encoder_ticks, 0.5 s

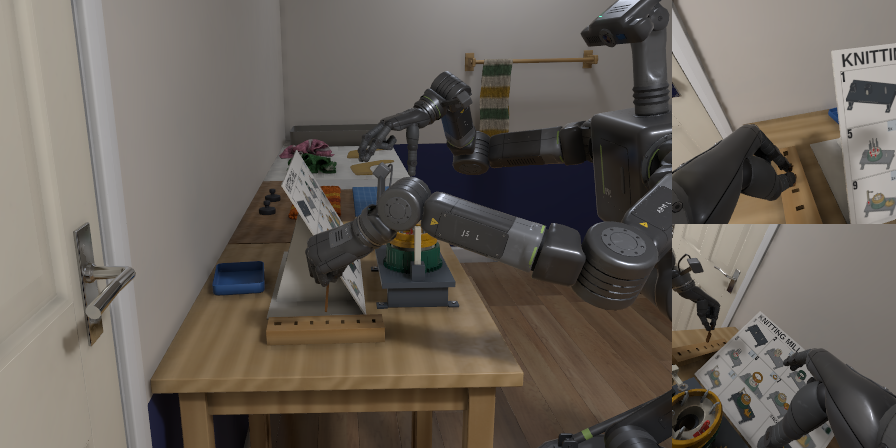R joints 86 31 -49 108 -129 81 -138, 571 -55 259, 29 21 -94, 87 36 35, 96, tips 15 -12 123, 24 106 124, 6 107 125, -10 40 66, -22 39 60. L joints 76 47 -52 75 74 -56 38, 689 275 121, 13 -52 -85, -99 -16 -5, 0, tips 15 -36 125, 17 -50 125, 7 -45 62, -10 -43 56, -22 -42 51. Torso joints 190. Base. Camera 613 1304 498, 5 -96 -26, -100 -5 -2
3022,2397,1490,3281,582,2966,473,96,15,-12,123,24,106,124,6,107,125,-10,40,66,-22,39,60,2911,2584,1458,2899,2886,1416,2479,0,15,-36,125,17,-50,125,7,-45,62,-10,-43,56,-22,-42,51,190,0,0,2048

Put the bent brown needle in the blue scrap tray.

3023,2397,1490,3281,582,2966,473,96,15,-12,123,24,106,124,6,107,125,-10,40,65,-21,39,60,2991,2644,1466,2920,2908,1349,2257,0,18,-51,120,18,-45,123,7,-45,63,-10,-43,56,-22,-42,51,190,0,0,2048
